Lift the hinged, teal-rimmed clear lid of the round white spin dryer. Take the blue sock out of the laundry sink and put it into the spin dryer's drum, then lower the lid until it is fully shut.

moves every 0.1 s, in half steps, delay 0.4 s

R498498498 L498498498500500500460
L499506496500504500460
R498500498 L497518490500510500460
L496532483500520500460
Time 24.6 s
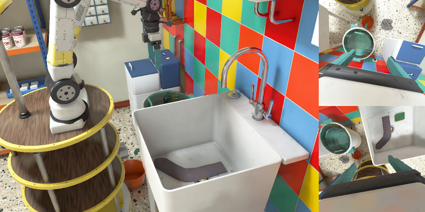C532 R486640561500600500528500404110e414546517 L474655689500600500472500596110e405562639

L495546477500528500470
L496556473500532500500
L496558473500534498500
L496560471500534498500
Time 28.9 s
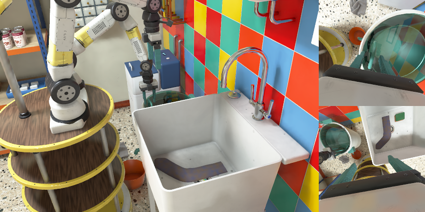C532 R486640561500600500528500404110e414546517 L470750654500600500596500528050e437601651

hold
L498498498
hold
L498498500500500500496
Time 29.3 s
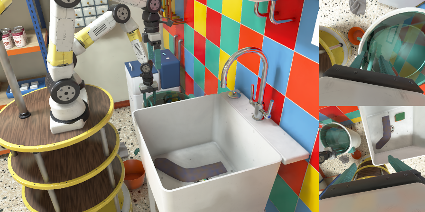C532 R486640560500600500528500404110e414546517 L470753654500600500596500528050e438602651

hold
L500498498500500500496
L500498498
L498498498500500498496
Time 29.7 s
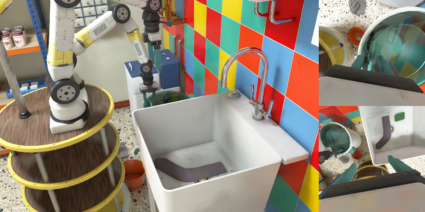C532 R486640560500600500528500404110e414546517 L470753654500600500596500527046e438603651

hold
L498498500500500500496
hold
L498500500502500500496
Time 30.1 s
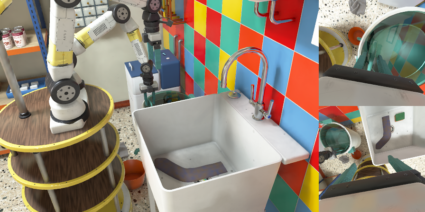C532 R486640561500600500528500404110e414546517 L470753654500600500596500527038e438603651

hold
L500498498500500500496
hold
L498498500500500500496
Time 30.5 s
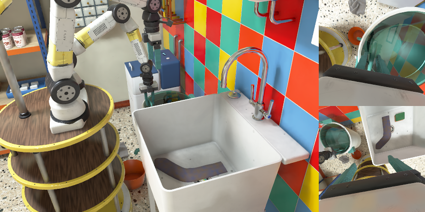C532 R486640561500600500528500404110e414546517 L470753654500600500596500527030e438602651

hold
L498498500500500500496
hold
L498498498500500500496
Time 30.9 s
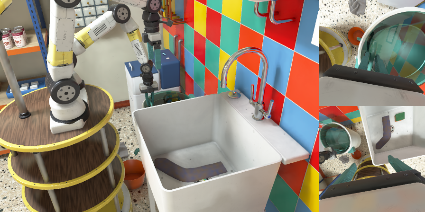C532 R486640561500600500528500404110e414546517 L470753654500600500596500527022e438602651

hold
L498500498500500500497
hold
R498502498 L498496498
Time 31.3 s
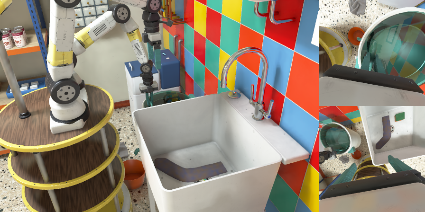C532 R486640561500600500528500404110e414546517 L470753654500600500596500527014e438602651

R506516489500504500500 L502476498500500498500
R516536476500506500500 L506450501501500496500
R526558461500510500500 L516424502503500492500
R533574452500514500500 L523404505503500490500
R536584449500514498500 L533394509503500490500
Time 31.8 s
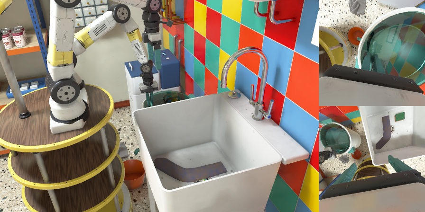C532 R487640560500600500527500404110e414546517 L471752654500600500596500528012e438602651

R536588449500514498500 L541396512503500490500
R535590451500514498500 L549400513503500490500
R535590453500514498500 L556404516503500490500
R533592456500514498500 L564410517503498490500
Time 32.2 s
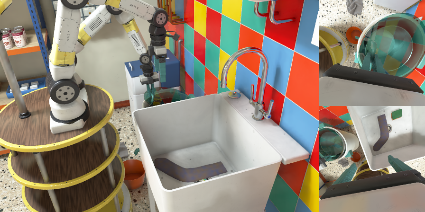C532 R493655552499600500519500402110e420547518 L475735656505600501596494527012e431591650

R531594456500514498500 L568416520504498488500
R530594458500512498500 L578420521504498488500
R528594460500508498500 L581426524504498488500
R527596464 L587434525506498489500
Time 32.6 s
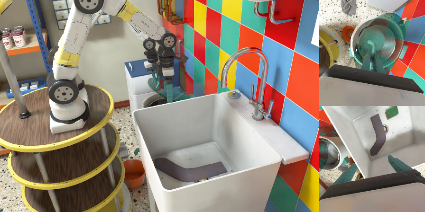C532 R501675541500600500508500400110e432553519 L486714659511599503596489527012e422580649

R525598465 L591442525506498489500
R523598467 L597450528504498488500
R523598469 L601460529504498488500
R520600471 L599470528504498488500
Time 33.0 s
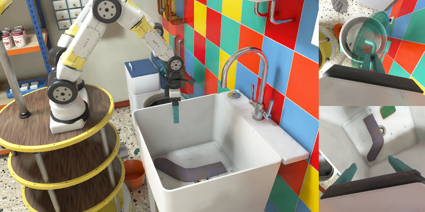C532 R508697532500600500500500400110e448562520 L503697664518598505595481526012e420578648

R520602471 L593480526504498488500
R518602472 L572488520
R516602476 L549496513503498494500
R515596478 L525498506
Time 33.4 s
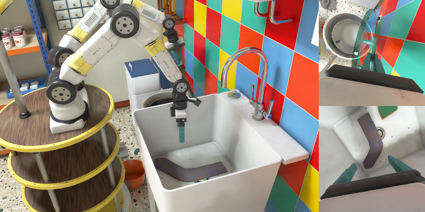C532 R513720525500600500501500400110e463576519 L525688670525597507593474526012e427584648

R515588480
R510568483
R505544491
R503520494 L500500498500498498500
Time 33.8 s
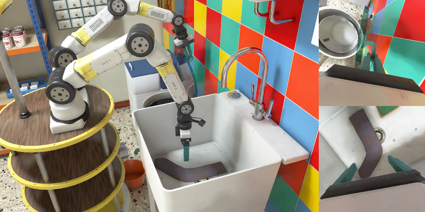C532 R518743519500600500501500400110e475594516 L539685674529595508592470525012e436595648

hold
hold
hold
hold
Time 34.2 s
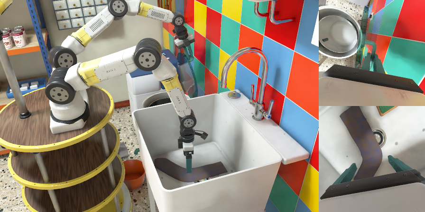C532 R520757516500600500501500400110e481608514 L539685674529595508592470525012e437595647

hold
hold
R498496500
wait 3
R496516499
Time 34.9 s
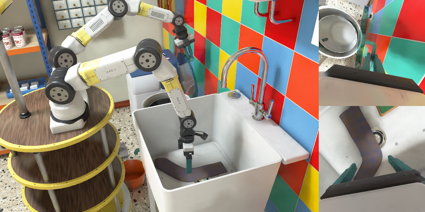C532 R520757516500600500501500400110e482609514 L539685674529595508592470526012e437595647

R496536499500502500500
R496550499500504500500
R496556501
R496556501500502500500
R496552499
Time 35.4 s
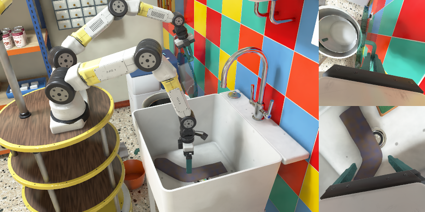C532 R520758516500600500501500400110e482610514 L539685674529595508592470526012e437595647

R496538499500502500500
R496522499
R498508500
R498502500
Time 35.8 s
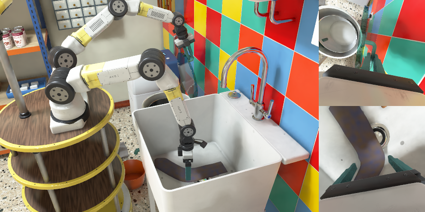C532 R519771516500600500498500400110e485621515 L539685674529595508592470526012e437595647

hold
hold
R498498500500500498460
R498498500500500498460
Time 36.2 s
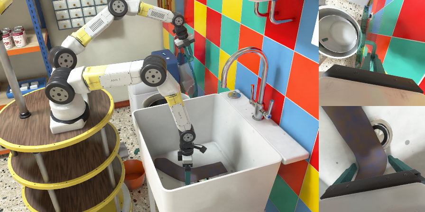C532 R519777516500600500497500400110e486626515 L539685674529595508592470526012e436595647

R500498500500500500460
R500500500500500500460
R498500500500500500490
R498498498500500500490
R498498498500500500490
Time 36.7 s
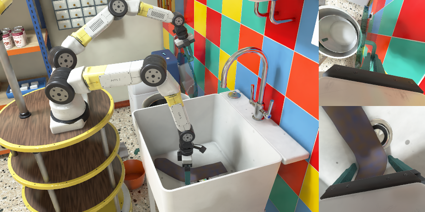C532 R519777516500600500497500400101e486626515 L539685674529595508592470526012e437595647

R498498500500500500490
R498498500500500500490
R500498500500500500490
R500500500500500500490
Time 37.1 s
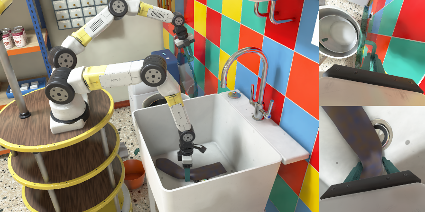C532 R519777516500600500497500400061e486626515 L539685674529595508592470526012e437595647

R498500500500500500490
R498498500500500500490
R498498500500500500490
R498498500500500500490
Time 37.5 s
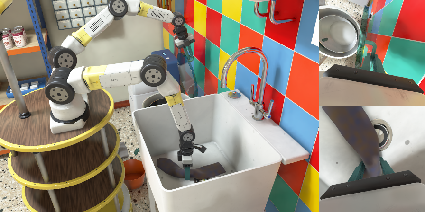C532 R519777516500600500497500400051e486626515 L539685674529595508592470526012e437595647

R498498500500500500490
R500498500500500498490
R500500500502500498490
R498500498502500500490
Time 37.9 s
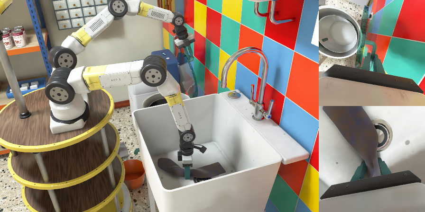C532 R519777516500600500497500400045e486626515 L539685674529595508592470526012e437595647

R498498498500500500490
R498498500500500500490
R498498500500500500490
R500498500500500500490
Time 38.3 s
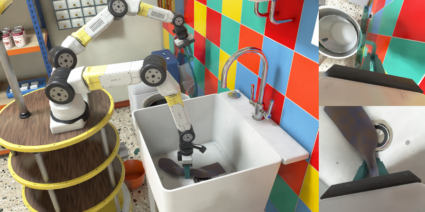C532 R519777516500600500497500400035e486626515 L539685674529595508592470526012e437595647

R500498500500500500490
R498500500500500500490
R498500500500500500490
R498498500500500500492
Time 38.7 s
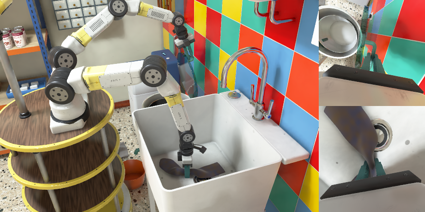C532 R519777516500600500497500400025e486626514 L539685674529595508592470526012e437595647

R498498500500500500492
R498498500500500500492
hold
R500500500500500500494
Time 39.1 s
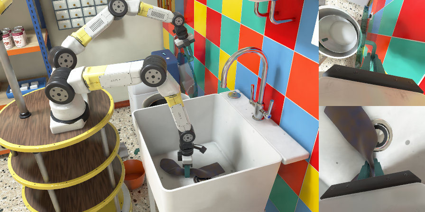C532 R519777516500600500497500400016e486626514 L539685674529595508592470526012e437595647

R500500500500500500494
R498498500500500500494
hold
hold
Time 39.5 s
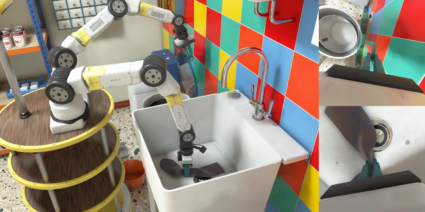C532 R519777516500600500497500400011e486626515 L539685674529595508592470526012e437595647

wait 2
R498498500500500498495
R498496500500500498495
R500478498500500500495
R500456498
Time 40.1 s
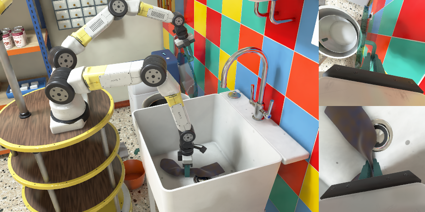C532 R519777516500600500498500400010e486626515 L539685674529595508592469526012e437595647

R500430500
R498410500
R498398500
R498396500
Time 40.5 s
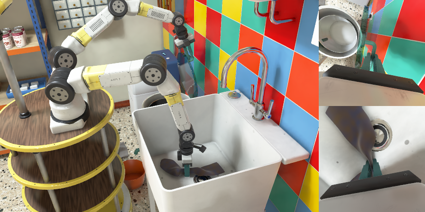C532 R519775516500600500498500400010e486624515 L539685674529595508592469526012e437595647

R498396502
R497398506
R495398507
R495396509
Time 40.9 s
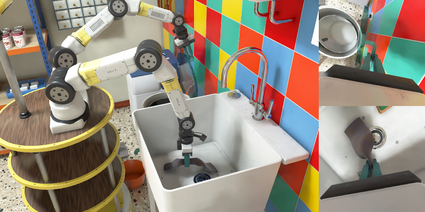C532 R519756516501600500498500400010e481608515 L539685674529595508592470526012e437595647

R494398515
R493398519
R491400523502502500500
R490400527504500501500
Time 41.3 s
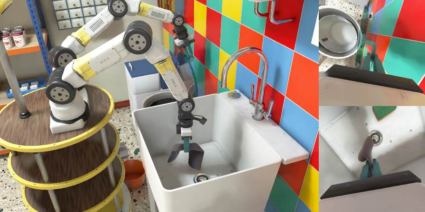C532 R518733517501600499498499400010e472589515 L539685674529595508592470526012e437595647

R490402531508500501500
R489402535508500501500
R487404536508498501500
R486406542510498501500
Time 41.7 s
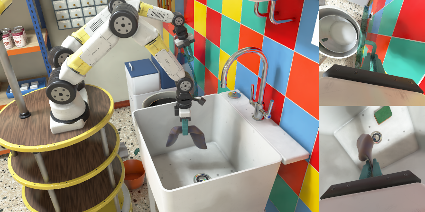C532 R517710522501600500497500400010e460574516 L539685674529595508592470526012e437595647

R486408544510500501500
R485408546508500501500
R483414548508500501500
R484424544508500501500
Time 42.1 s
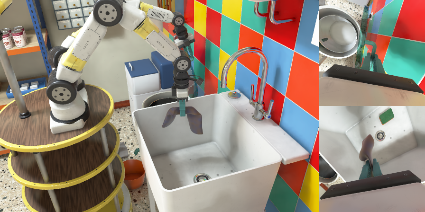C532 R515688529501600505498505400010e448562516 L539685674529595508592469526012e437595647

R489444533506500501500
R493462523506498501500
R494482511
hold
